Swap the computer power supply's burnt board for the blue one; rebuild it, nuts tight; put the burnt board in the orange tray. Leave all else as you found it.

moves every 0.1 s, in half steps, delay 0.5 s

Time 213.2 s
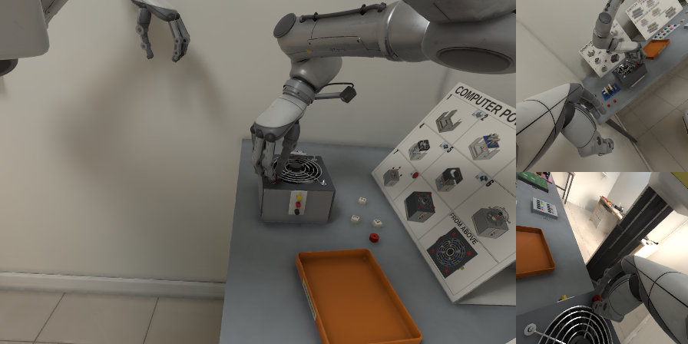C530 R516584387497600497420496440012t516535634i526563634m506563634r488547560e559505330 L447544456500600500401500510049t513482634i525416635m506416635r489416631e356542432

R496498496504610500500r500500504
R492498498504608502500
R492498500506608500500e416628403
R496498498504610498500e385652421
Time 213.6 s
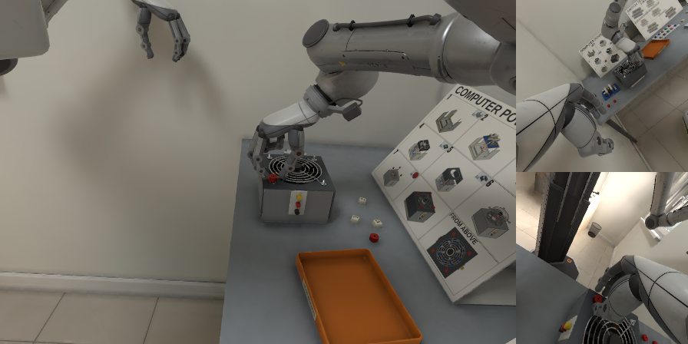C530 R516584387497600499401497514020t516532634i526568634m507569634r489545564e564506308 L447544456500600500401500510049t513482634i525416635m506416635r489416631e356542432

R500498498504612496500
R500498498504612496500
R498498500502612496500
R498500500500612496500
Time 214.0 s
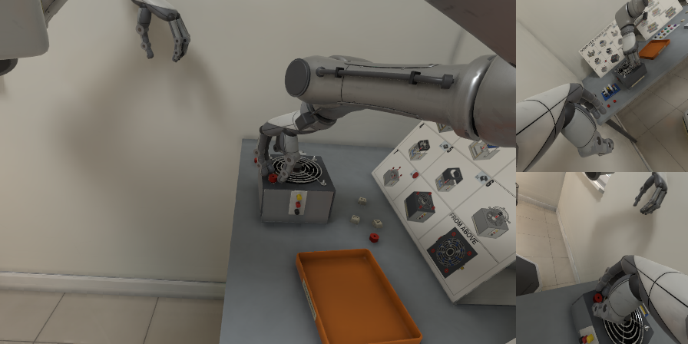C530 R516584387497600501440497580023t515531634i526570635m507570635r489544570e561514286 L448544456500600500401500510049t513482634i525416635m506416635r489416631e356542432

R498500500500612496500e357590574
R498500500498612496500
R498498498498604496500e384546599
R496498498498568496500
